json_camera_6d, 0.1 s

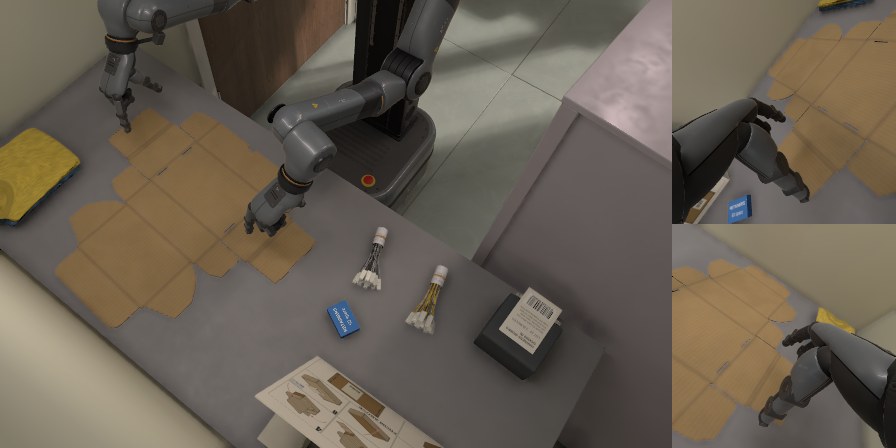R -442 -264 1282, 19 43 88, -57 78 -26, 71, tips 17 -13 122, 29 105 124, 6 44 75, -13 40 67. L -123 -11 1157, 9 38 92, 83 -54 14, 71, tips 17 13 122, 29 -105 124, 6 -44 75, -13 -40 67. Base. Camera 1146, 1 -45 -89
{"right": {"position": [-0.442, -0.264, 1.282], "rotation": [0.798, 0.454, -0.396, -0.571, 0.780, -0.257], "gripper": 0.071, "thumb": [0.017, -0.013, 0.122], "index": [0.029, 0.105, 0.124], "middle": [0.006, 0.044, 0.075], "ring": [-0.013, 0.040, 0.067]}, "left": {"position": [-0.123, -0.011, 1.157], "rotation": [-0.546, -0.753, 0.368, 0.833, -0.536, 0.142], "gripper": 0.071, "thumb": [0.017, 0.013, 0.122], "index": [0.029, -0.105, 0.124], "middle": [0.006, -0.044, 0.075], "ring": [-0.013, -0.040, 0.067]}, "base": [0.000, 0.000, 0.000]}

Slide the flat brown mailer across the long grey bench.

{"right": {"position": [-0.451, -0.252, 1.292], "rotation": [0.798, 0.454, -0.396, -0.571, 0.780, -0.257], "gripper": 0.071, "thumb": [0.017, -0.013, 0.122], "index": [0.029, 0.105, 0.123], "middle": [0.006, 0.044, 0.075], "ring": [-0.013, 0.040, 0.067]}, "left": {"position": [-0.129, 0.003, 1.166], "rotation": [-0.546, -0.752, 0.368, 0.833, -0.535, 0.142], "gripper": 0.071, "thumb": [0.017, 0.013, 0.122], "index": [0.029, -0.105, 0.123], "middle": [0.006, -0.044, 0.074], "ring": [-0.013, -0.040, 0.067]}, "base": [0.000, 0.000, 0.000]}
